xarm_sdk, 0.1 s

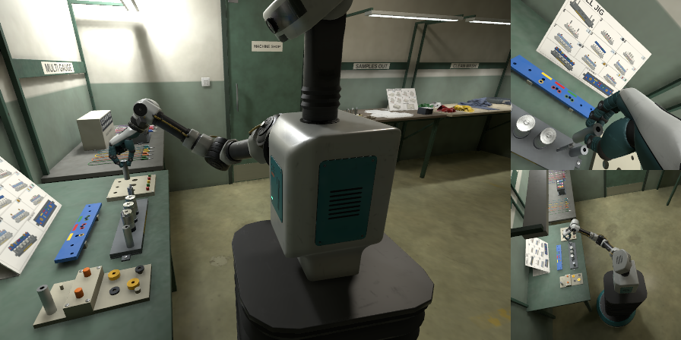R 521 -554 217, 4 1 -100, 99 13 4, 10, tips 15 33 124, 25 56 125, 6 60 125, -10 43 56, -22 42 51. Base. Camera 198 423 555, -16 -91 -38, -98 18 0
arm.set_servo_cartesian([521.0, -554.4, 217.1, 177.8, -0.1, 97.7])
arm.set_gripper_position(88)
arm.move_thumb(15.4, 33.0, 124.2)
arm.move_index(24.6, 56.2, 125.3)
arm.move_middle(6.1, 59.5, 125.4)
arm.move_ring(-10.0, 43.2, 55.8)
arm.move_little(-22.0, 41.9, 51.1)
base.move(0.0, 0.0, 0.0)

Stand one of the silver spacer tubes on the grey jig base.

arm.set_servo_cartesian([518.9, -565.2, 205.3, 177.8, 0.1, 97.7])
arm.set_gripper_position(0)
arm.move_thumb(16.5, 49.9, 118.1)
arm.move_index(22.5, 48.5, 122.3)
arm.move_middle(5.3, 50.5, 121.4)
arm.move_ring(-10.1, 43.5, 55.5)
arm.move_little(-21.6, 41.9, 51.2)
